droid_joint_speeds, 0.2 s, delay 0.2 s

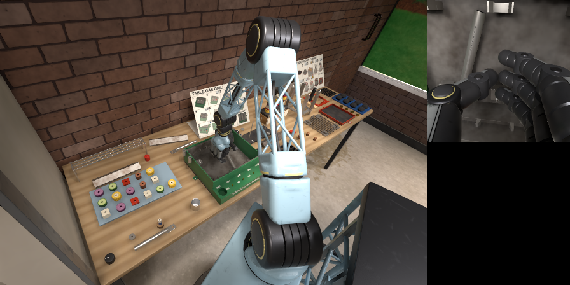R joints 49 44 6 114 -25 21 -93, 481 -439 79, -2 -10 -99, 32 94 -10, 0, tips 0 -13 175, 30 8 178, 0 9 179, -30 6 178. Torso joints 592. Base. Camera 106 316 947, 37 -63 -68, -82 -57 9

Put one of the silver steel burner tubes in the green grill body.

[0.24, 0.05, 0.13, -0.14, 0.16, 0.15, -0.03, 0.99, 0.000, -0.030, 0.001, 0.000, 0.033, -0.001, 0.000, 0.031, -0.002, 0.000, 0.032, -0.001, 0.000, 0.000, 0.000, 0.00]
